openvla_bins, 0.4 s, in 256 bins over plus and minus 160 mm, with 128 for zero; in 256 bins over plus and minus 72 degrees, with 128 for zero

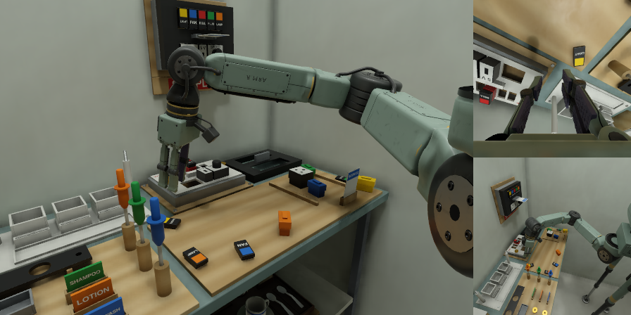R -138 45 643, -18 90 40, -39 31 -87, 36. Base. Camera 343, -1 -95 -32

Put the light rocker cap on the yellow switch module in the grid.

127 168 96 128 113 124 77 128 128 128
